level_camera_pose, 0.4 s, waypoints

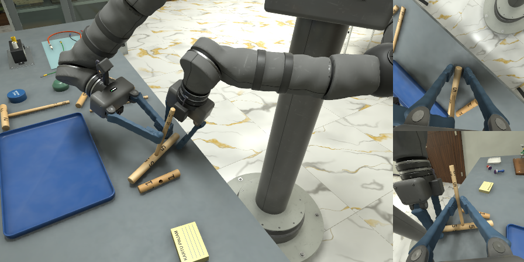R -73 421 495, 80 34 -49, -53 2 -85, 8. L -48 500 572, -28 94 20, 80 34 -49, 27. Camera 526, 1 64 77, 100 -1 0
R482605374580534451447502415008 L488625393472594520580534451027

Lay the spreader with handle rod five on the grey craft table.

R482599373581539457452501412004 L498613390475595519578532446027
